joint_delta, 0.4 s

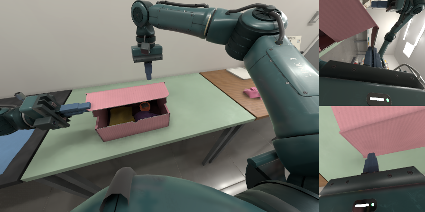R joints 113 18 -102 67 112 -96 47, 542 -98 1019, 0 -1 -100, -1 100 -1, 0. L joints 82 71 -93 112 1 48 -22, 403 126 1013, 1 -100 0, -20 -1 98, 2. Torso joints 300. Base. Head -16 42. Camera 109 -23 1235, 72 -20 -67, -27 -96 0

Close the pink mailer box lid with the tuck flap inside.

R461417510468483531552500 L386483559477477506159498
